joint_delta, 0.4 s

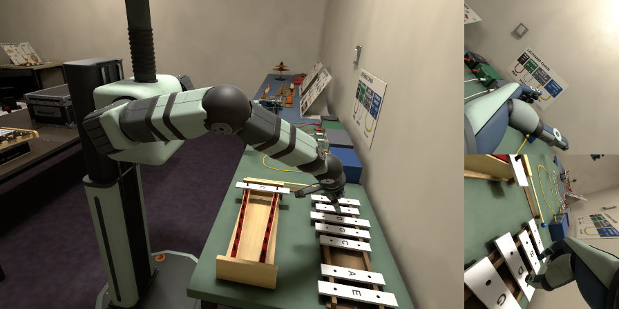R joints 111 14 33 73 -4 -21 -101, 635 -46 69, 43 1 -90, 2 100 1, 20, tips 12 16 105, 13 62 105, 5 36 62, -9 34 55. L joints 117 129 44 142 -14 5 -27, 403 329 248, 68 -72 15, -72 -69 -4, 81, tips 13 10 103, 18 -89 104, 3 -89 105, -11 -90 102. Torso joints 655. Base. Camera 458 -742 528, -17 89 -43, 98 20 2

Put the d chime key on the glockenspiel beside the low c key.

R473493497467489495495501t500500500i500499500m500500500r500500500 L500500500500500499500500 B500500500
